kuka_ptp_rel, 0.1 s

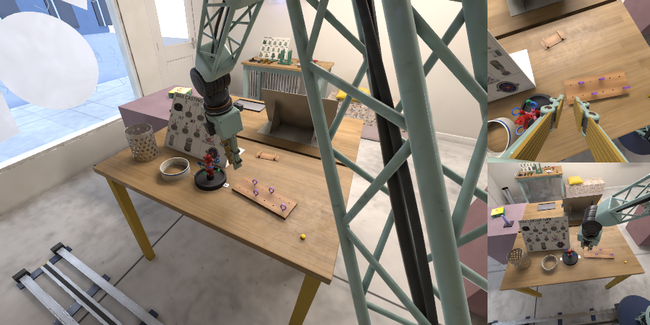R joints -26 30 104 -19 43 95, 749 261 156, 18 -16 -97, -82 -57 -5, 27. Torso joints 56. Base. Camera 67 211 651, 80 1 -59, 2 -100 0

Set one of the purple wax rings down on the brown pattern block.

PTP_REL {A1 -0.10, A2 -0.88, A3 3.88, A4 -6.67, A5 -2.75, A6 3.50}
